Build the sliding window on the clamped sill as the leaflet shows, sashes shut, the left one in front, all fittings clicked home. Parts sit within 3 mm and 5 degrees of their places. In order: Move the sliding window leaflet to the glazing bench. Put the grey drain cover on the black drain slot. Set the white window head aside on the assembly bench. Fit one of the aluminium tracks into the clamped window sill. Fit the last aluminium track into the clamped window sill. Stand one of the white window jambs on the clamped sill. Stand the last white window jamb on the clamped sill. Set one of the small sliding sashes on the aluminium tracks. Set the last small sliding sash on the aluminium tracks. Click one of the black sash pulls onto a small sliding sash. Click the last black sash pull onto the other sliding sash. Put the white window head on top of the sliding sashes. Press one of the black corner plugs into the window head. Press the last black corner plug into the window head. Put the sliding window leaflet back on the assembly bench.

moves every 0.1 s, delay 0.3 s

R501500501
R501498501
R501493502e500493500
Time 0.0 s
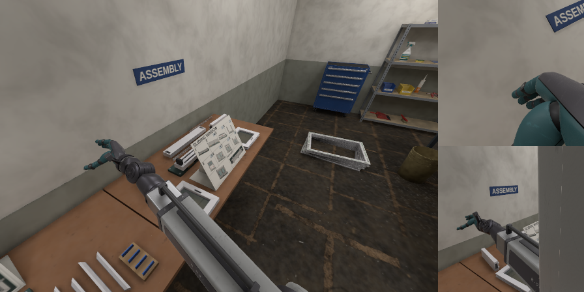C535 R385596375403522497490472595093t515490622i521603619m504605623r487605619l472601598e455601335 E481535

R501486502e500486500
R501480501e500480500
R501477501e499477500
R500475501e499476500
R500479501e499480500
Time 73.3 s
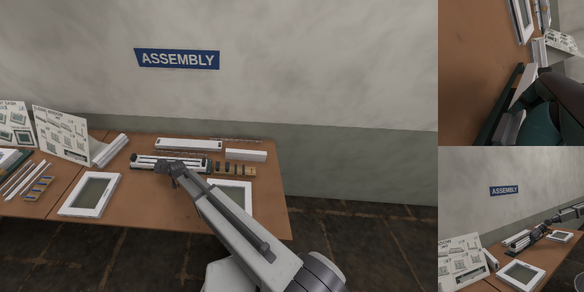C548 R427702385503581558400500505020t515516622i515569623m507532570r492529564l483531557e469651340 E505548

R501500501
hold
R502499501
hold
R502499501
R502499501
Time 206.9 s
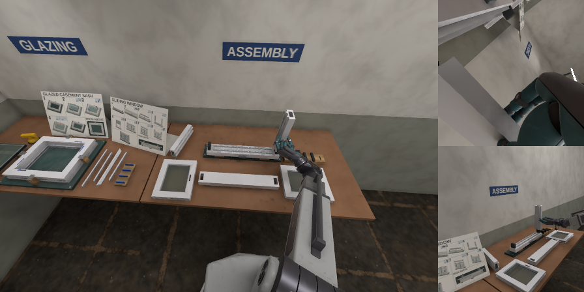C548 R585666411503471596400496502024t510523622i524562623m506563622r492528564l483531556e599667342 E505548

R501509502
hold
hold
hold
R501502501t511525492i499488497
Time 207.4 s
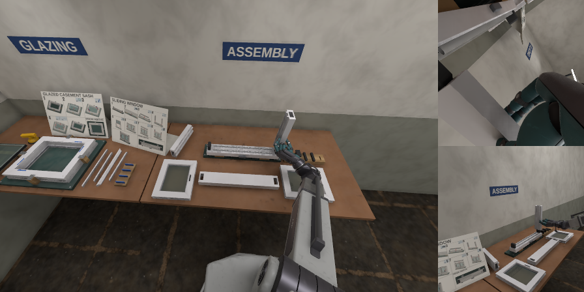C548 R585670411503471596400496502025t512523622i523563623m506563622r492528564l483531556e600671343 E505548

R501499501500500500500
R500497501
R500496500
R500497500
hold
Rt502526492i497487497m499490496
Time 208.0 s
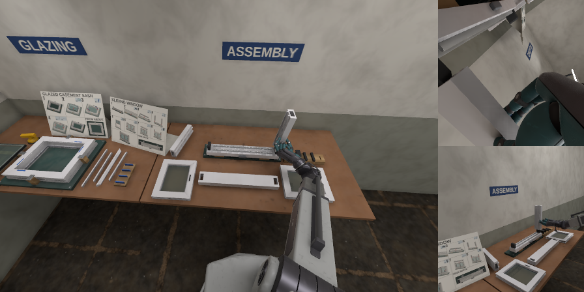C548 R585669411503471596400496502025t516523622i524563623m507562622r492528564l483531556e599670342 E505548

R500500501
R500500501500500499500
R500499501500500497500t500525492
R501498500500501495500
R501497500500502492500
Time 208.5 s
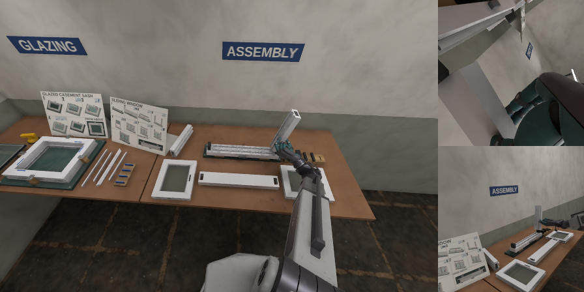C548 R586667410503472596400496502024t520523622i523563623m506561622r492528564l483531556e601668342 E505548

R501497500500503490500t498525492i499487497
R501498500500502492500
R501499500500502494500t494525492m499492496
hold
Rt491525491
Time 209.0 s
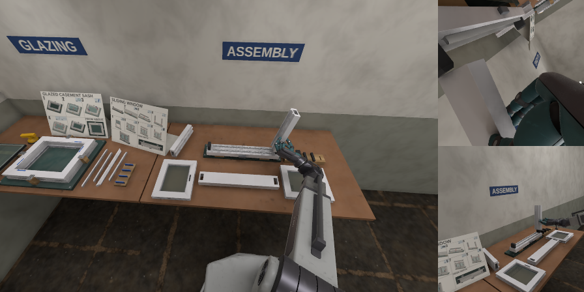C548 R586665410502471596401509505024t522523622i523564623m506560622r492528564l483531556e601664341 E505548

R500499501500500499500
Rt500525492i499489497m500489495
R500500501
R501501501503499501500
R501501501505498502500
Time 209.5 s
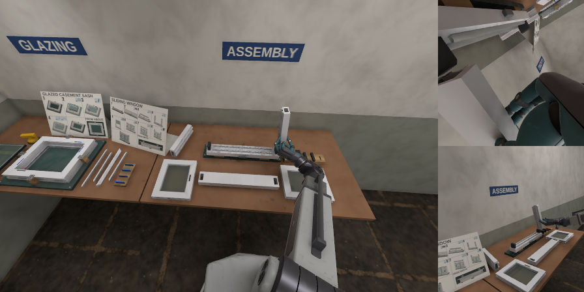C548 R586665410502471596401513506024t513523622i523562623m506563622r492528564l483531556e600662340 E505548

R501501501507498503500t504525492i498491498m499487495
R500502501509497504500
R500502501508497504500
R501501501505498502500
R501501501503499501500
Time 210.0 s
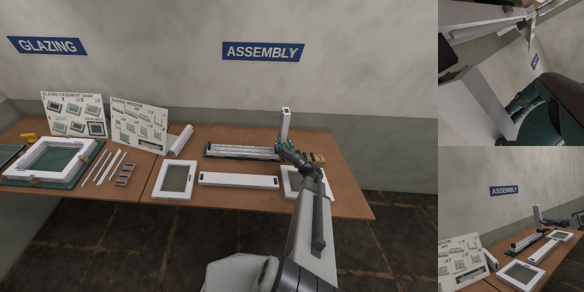C548 R586665410501464593401509505025t513523622i524562623m507563623r492528564l483531556e601666341 E505548

hold
hold
hold
R500501501501499502500
R499503501502498503500
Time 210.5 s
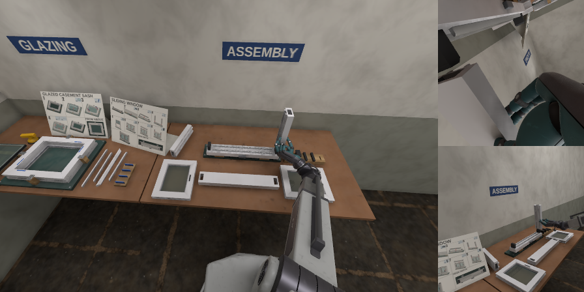C548 R587666410500457590400506502025t514523622i524562623m507562623r492528564l483531556e603671344 E505548

R500504501502498503500
R500504501501499503500
R500505501
R500506501
R500507501
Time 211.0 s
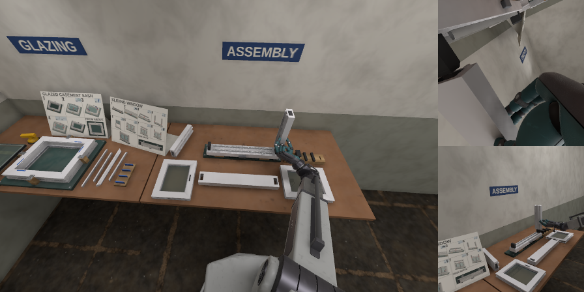C548 R586667410499455589400502500025t514523622i524562623m507562623r492528564l483531556e603674345 E505548

R500507501
R500508501
R500510501
R500512500
R501512500
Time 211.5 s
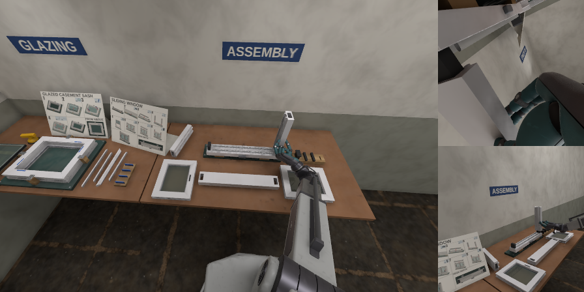C548 R586671410500455589400501500025t514523622i524562623m507562623r492528564l483531556e603677345 E505548

R501510501t504526492m499488494
R500507501
R500503501
hold
hold
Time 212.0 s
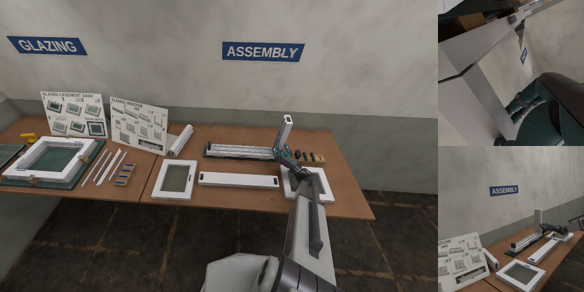C548 R586677410500455589400501500025t515523622i524562623m506562622r492528564l483531556e603683346 E505548

Rt503520494i499493498m499491496
Rt501507499i500498500m500497499r500500499
Rt500499500i500501500m500501500r500500501
Rr499500500
Ri500501500m500501500r500500499
R500501501t500500499i500501500m500501500r500500499
Rt500498500i500504500m500503500r501500500
Rt500495500i500511500m500508500r500500503l500500502
Rt501494500i500514500m500511500r499501506l499500508
Rt501493500i500513500m500512500r499501505l500499508
